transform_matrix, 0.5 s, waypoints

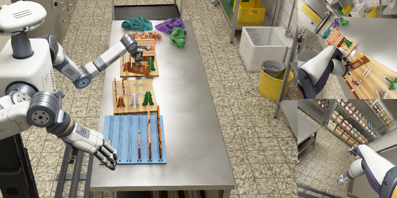R 366 -507 1430, 0 0 -100, 100 0 0, 96, tips 15 -12 123, 21 106 124, 4 106 125, -13 107 122, -28 104 102. L 482 627 1072, 1 2 -100, -31 -95 -2, 0, tips 15 -36 124, 16 -54 126, 6 -45 62, -10 -42 56, -22 -42 51. Base. Camera 511 -1254 2189, 1 81 -59, 100 -1 1
right matrix: 0.000 1.000 0.000 0.366 1.000 0.000 0.000 -0.507 0.000 0.000 -1.000 1.430; gripper: 0.096; thumb: 0.015 -0.012 0.123; index: 0.021 0.106 0.124; middle: 0.004 0.106 0.125; ring: -0.013 0.107 0.122; little: -0.028 0.104 0.102
left matrix: 0.949 -0.315 0.011 0.482 -0.315 -0.949 0.015 0.627 0.005 -0.018 -1.000 1.072; gripper: 0.000; thumb: 0.015 -0.036 0.124; index: 0.016 -0.054 0.126; middle: 0.006 -0.045 0.062; ring: -0.010 -0.042 0.056; little: -0.022 -0.042 0.051
base: 0.000 0.000 0.000

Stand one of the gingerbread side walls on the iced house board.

right matrix: 0.000 1.000 0.000 0.365 1.000 0.000 0.000 -0.507 0.000 0.000 -1.000 1.430
left matrix: 0.999 0.046 0.005 0.480 0.045 -0.999 0.024 0.704 0.006 -0.024 -1.000 1.007; thumb: 0.017 -0.045 0.121; index: 0.018 -0.044 0.121; middle: 0.006 -0.044 0.063; ring: -0.011 -0.043 0.056; little: -0.022 -0.041 0.052
